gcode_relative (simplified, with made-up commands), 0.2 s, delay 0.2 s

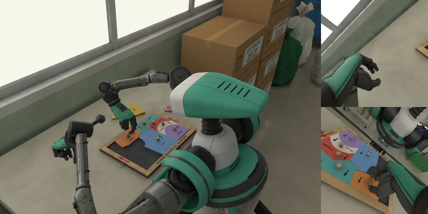R 512 -13 62, -2 0 -100, -100 0 2, 20, tips 15 30 125, 24 64 125, 6 65 126, -10 42 58, -22 40 53. L 502 310 131, 0 0 -100, -100 1 0, 22, tips 15 -29 125, 24 -66 126, 6 -66 125, -10 -40 66, -22 -39 60. Base. Camera -221 767 891, 48 -68 -55, -81 -59 1

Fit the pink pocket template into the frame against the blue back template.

T1 G91 G1 X-1.5 Y-25.4 Z1.6 A0.2 B-0.1 C13.3 S22.5
T1 M100 (ring) 0.1 -1.9 3.4
T1 M100 (little) 0.2 0.4 1.1
T2 G91 G1 X0.0 Y0.0 Z0.0 A0.0 B0.0 C0.0 S22.3
